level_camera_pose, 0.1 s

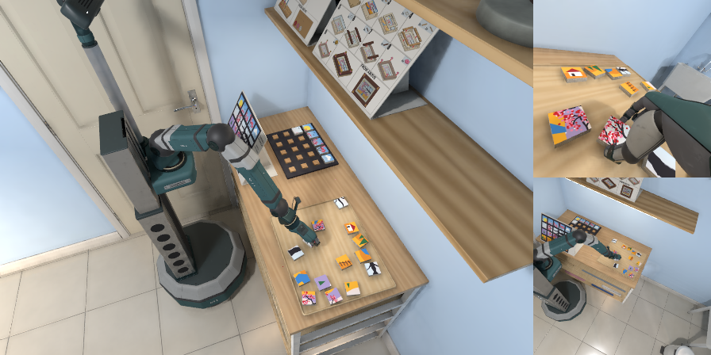R 118 1205 674, 20 96 19, 67 0 -74, 29, tips 15 16 125, 15 77 125, 6 44 66. Base. Camera 1227, -4 76 65, 100 6 0
R529801418520596519567500426029t500500500i500500500m500500500 B500500500

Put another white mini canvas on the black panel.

R529795419521596519566500425014t501505499i500495499
